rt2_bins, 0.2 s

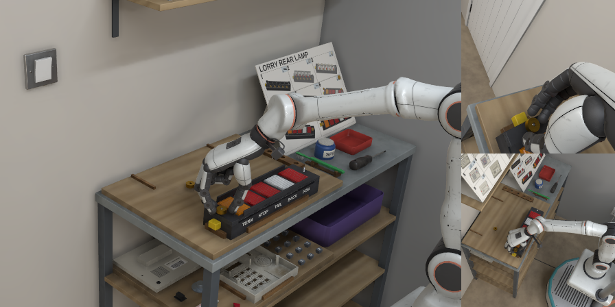R 582 223 93, 0 -1 -100, 74 67 0, 28, tips 22 42 177, 34 91 178, 8 91 178, -14 57 94, -30 56 84. Camera -462 1258 969, 63 -63 -45, -68 -73 7

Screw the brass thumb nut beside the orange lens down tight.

0 128 128 128 128 128 137 201 128 128 128 128 128 128 128 128 128 128 128 128 128 128 128
